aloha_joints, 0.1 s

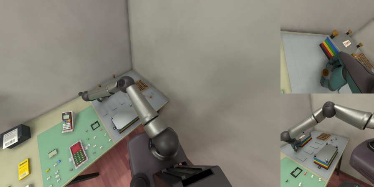R joints -17 80 51 61 82 -73 -67, 616 348 869, 0 0 -100, 87 -50 0, 23, tips 15 20 124, 16 73 125, 6 43 74, -10 40 66, -22 39 59. Torso joints 760. Base. Camera 15 135 1638, 58 -17 -80, -28 -96 0
[-0.303, 1.389, 0.886, 1.073, 1.432, -1.266, -1.177, 0.24, 0.015, 0.020, 0.124, 0.016, 0.073, 0.125, 0.006, 0.043, 0.074, -0.010, 0.040, 0.066, -0.022, 0.039, 0.059, 0.760, 0.000, 0.000, 0.000]

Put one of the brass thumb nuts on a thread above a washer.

[-0.303, 1.389, 0.886, 1.073, 1.432, -1.266, -1.177, 0.18, 0.015, 0.024, 0.124, 0.016, 0.070, 0.125, 0.006, 0.043, 0.074, -0.010, 0.040, 0.067, -0.021, 0.039, 0.059, 0.760, 0.000, 0.000, 0.000]
